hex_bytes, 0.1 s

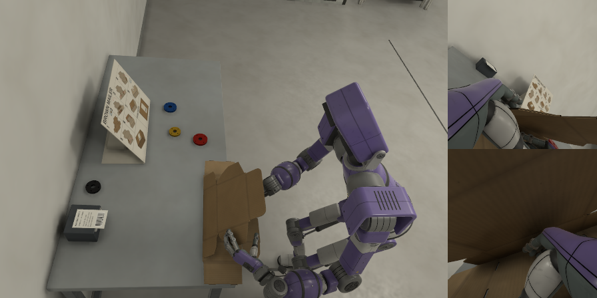R 168 1249 658, -32 52 -80, -95 -14 29, 96, tips 15 -12 123, 21 105 125, 4 106 125, -13 108 121. L 196 1166 555, -5 9 99, 98 19 3, 96, tips 15 9 124, 21 -102 125, 4 -102 125, -12 -102 122. Base. Camera 2054, 8 77 63, 99 -11 0

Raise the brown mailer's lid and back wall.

80080080080080080000080080080080080080080080080080080080087A6C17F07F881A748014800800800800800800800800800800800800800800800
